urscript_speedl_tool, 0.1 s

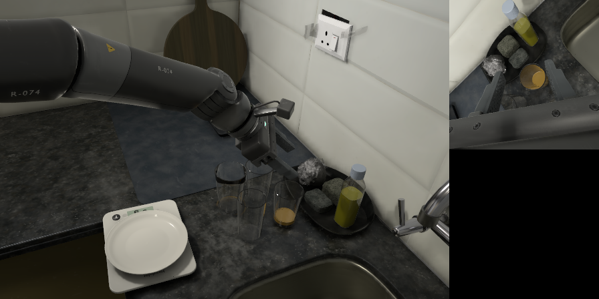R 136 447 596, 70 71 12, -4 21 -98, 62. Camera 1488, 1 58 81, 100 -1 0

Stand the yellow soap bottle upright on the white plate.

speedl(in_tool([0.175, 0.029, 0.159, 0.25, -0.09, -0.82]), a=5)
rq_move(102)
